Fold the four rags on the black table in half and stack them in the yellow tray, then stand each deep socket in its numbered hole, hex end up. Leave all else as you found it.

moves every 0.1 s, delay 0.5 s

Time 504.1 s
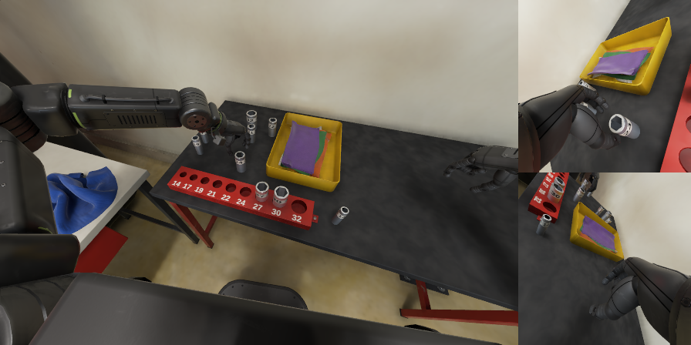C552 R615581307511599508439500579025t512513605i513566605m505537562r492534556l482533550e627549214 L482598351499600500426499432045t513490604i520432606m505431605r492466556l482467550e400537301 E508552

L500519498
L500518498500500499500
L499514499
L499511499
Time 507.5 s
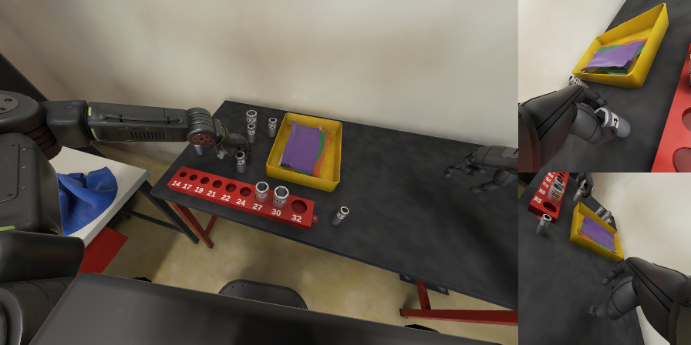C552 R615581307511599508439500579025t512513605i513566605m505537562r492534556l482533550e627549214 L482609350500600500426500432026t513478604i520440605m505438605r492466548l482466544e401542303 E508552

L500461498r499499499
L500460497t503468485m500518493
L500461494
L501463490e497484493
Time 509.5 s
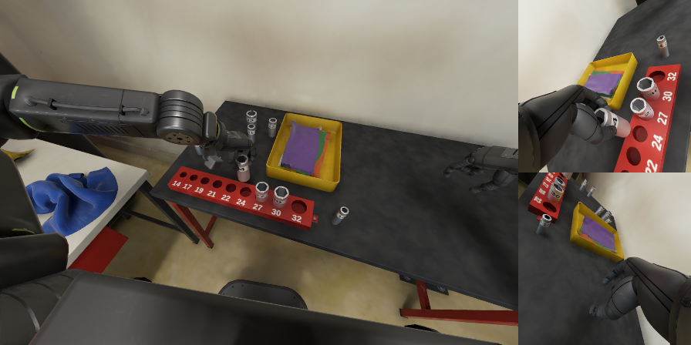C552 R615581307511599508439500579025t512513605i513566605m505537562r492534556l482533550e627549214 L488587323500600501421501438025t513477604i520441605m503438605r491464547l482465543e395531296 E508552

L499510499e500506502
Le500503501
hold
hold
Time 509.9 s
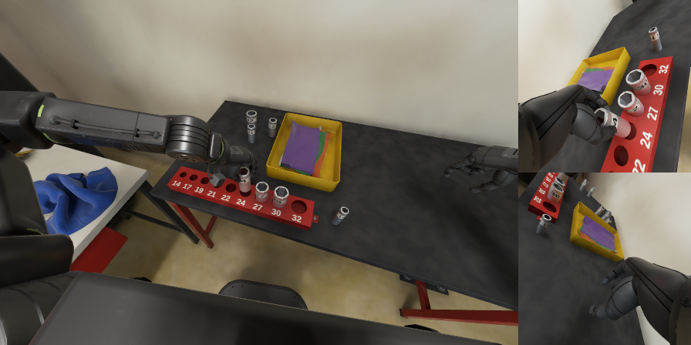C552 R615581307511599508439500579025t512513605i513566605m505537562r492534556l482533550e627549214 L488596322500600500421500439025t513477604i520441605m503438605r491464547l482465543e396535298 E508552

hold
L499499498501500500500
L499499496503500500500
L500499496504500500500
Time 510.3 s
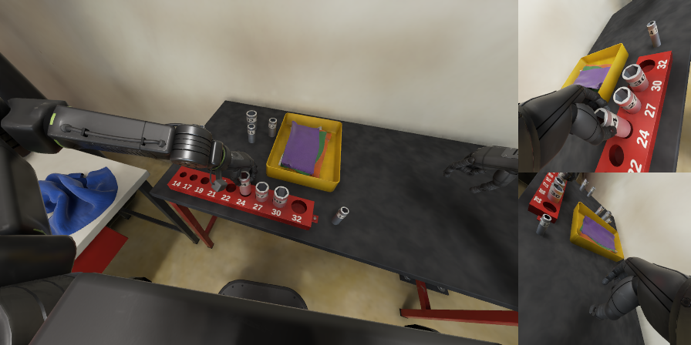C552 R615581307511599508439500579025t512513605i513566605m505537562r492534556l482533550e627549214 L488601322500600500421500439025t513477604i520441605m504438605r491464547l482465543e397537299 E508552

L500500497
L500501498
L499503498
L499504499
L499505499
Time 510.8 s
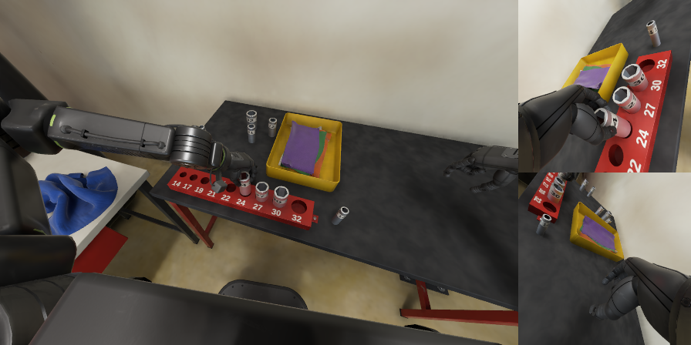C552 R615581307511599508439500579025t512513605i513566605m505537562r492534556l482533550e627549214 L488601321500600501421501439025t513477604i520441605m504438605r491464547l482465543e397538299 E508552

L499505499
L499505499
L499505499
L499505499
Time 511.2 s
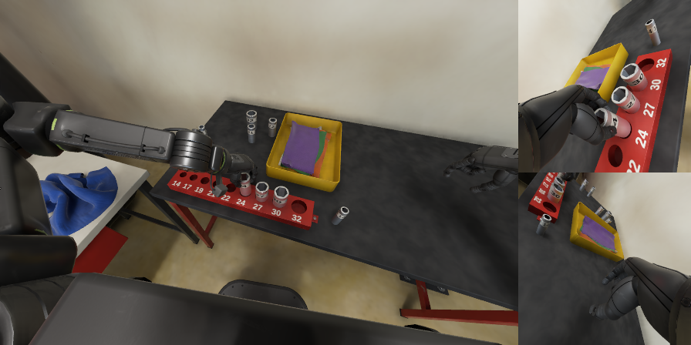C552 R615581307511599508439500579025t512513605i513566605m505537562r492534556l482533550e627549214 L488602321500600503421502439025t513477604i520441605m504438605r491464547l482465543e397538299 E508552

L499505499
L499505499
L499505499
L499505499
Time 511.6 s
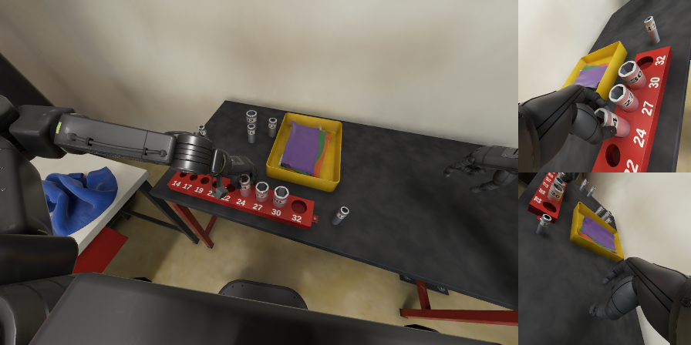C552 R615581307511599508439500579025t512513605i513566605m505537562r492534556l482533550e627549214 L488604321500600503421502439025t513477604i520441605m504438605r491464547l482465543e397540299 E508552

L499505499
L499505499
L500506499
L500506499
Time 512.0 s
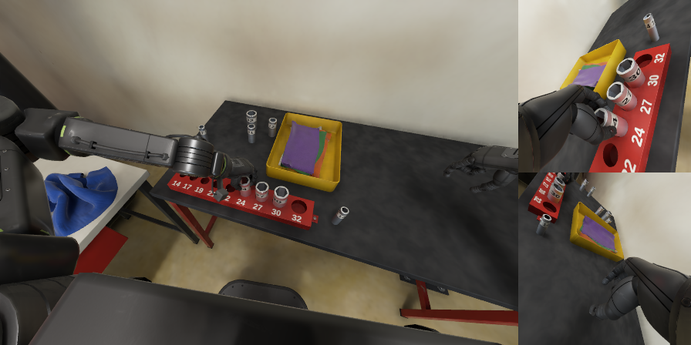C552 R615581307511599508439500579025t512513605i513566605m505537562r492534556l482533550e627549214 L488606321500600503421502439025t513477604i520441605m504438605r491464547l482465543e397541300 E508552

L499506499
L499498499
hold
hold
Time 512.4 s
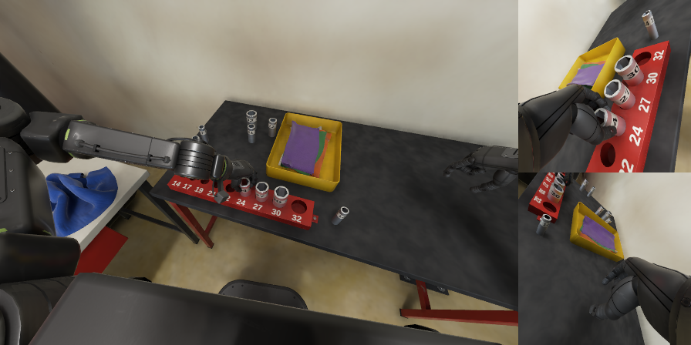C552 R615581307511599508439500579025t512513605i513566605m505537562r492534556l482533550e627549214 L488608321500600503421502439025t513477604i520441605m504438605r491464547l482465543e397542300 E508552

hold
hold
hold
L499500500t501483495i498508498m501510497
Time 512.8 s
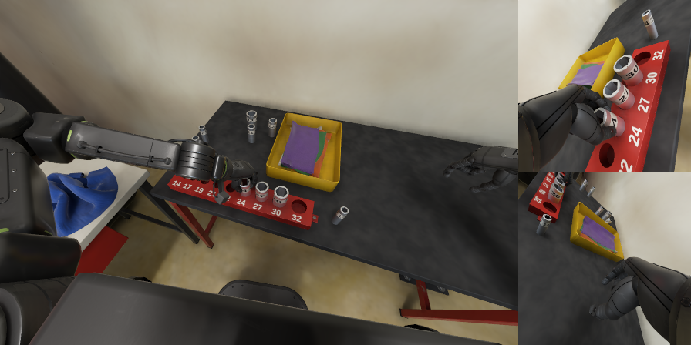C552 R615581307511599508439500579025t512513605i513566605m505537562r492534556l482533550e627549214 L488608321500600504421502439025t512477604i520442605m504438605r491464547l482465543e397543301 E508552

Lt501500500i500501500m500501500
Lt500501500i500499500m500499500
L499500499t500501500i500498500m500498500
Lt500501500i500498500m500498500
hold
Lt500507500i500495500m500495500r500500501l500500501
Li499495500m501496500r500502505l501502503
Lm501498500r500501504l500501503
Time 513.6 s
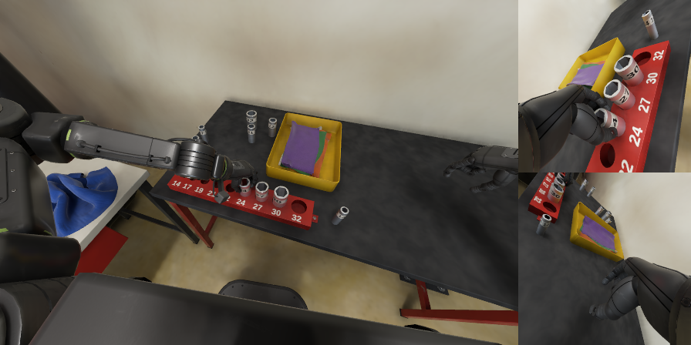C552 R615581307511599508439500579025t512513605i513566605m505537562r492534556l482533550e627549214 L488608321500600503421502439030t513480604i520439605m504436605r491464547l482465543e397543300 E508552

Lt500502500i499500500m501501500r500502504l500502505
Li500501500m501503500r500500504l500501504
Lr500500504
Lm500502500
Ll501500501
Lr500500501
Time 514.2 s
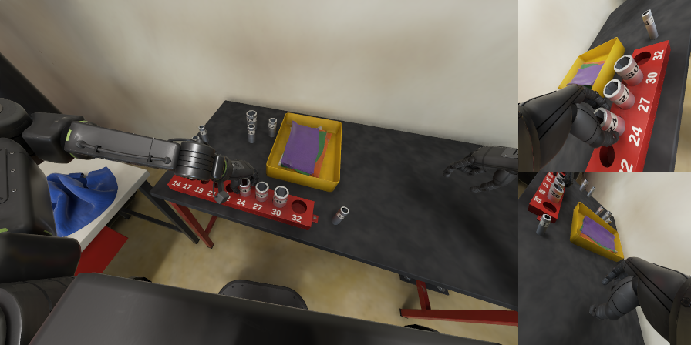C552 R615581307511599508439500579025t512513605i513566605m505537562r492534556l482533550e627549214 L488608321500600503421502439041t513486604i520434605m505431605r491466550l482466545e397543300 E508552

hold
hold
L499495499
L499490499
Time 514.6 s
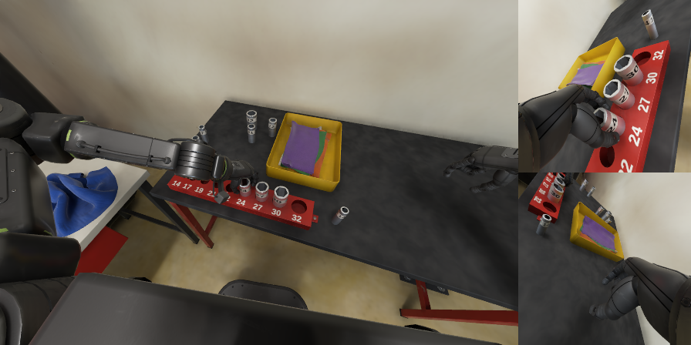C552 R615581307511599508439500579025t512513605i513566605m505537562r492534556l482533550e627549214 L488608321500600503421502439039t512487604i520435605m505434605r491466555l482467550e397543300 E508552

L499482499
L500476501
L502472508
L505473516500499501500
L508478525500498500500
L510484530500496500500e514486509
L510491534500494500500
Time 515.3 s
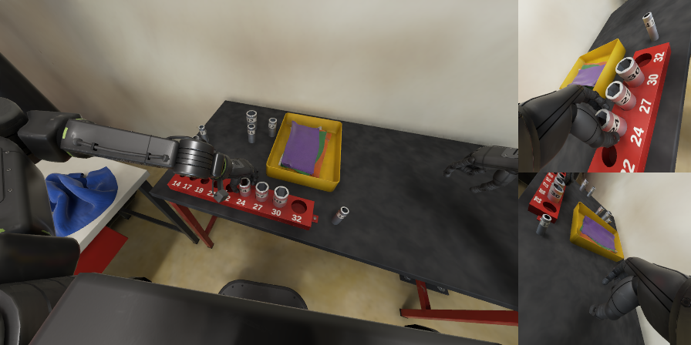C552 R615581307511599508439500579025t512513605i513566605m505537562r492534556l482533550e627549214 L488606321500600503421502439039t512487604i520435605m505434605r491466555l482467550e397541300 E508552

L511495537500492500500i500499500
L511498539500491500500
L512499539500491500500t500501500m500499500
L512500540500491499500
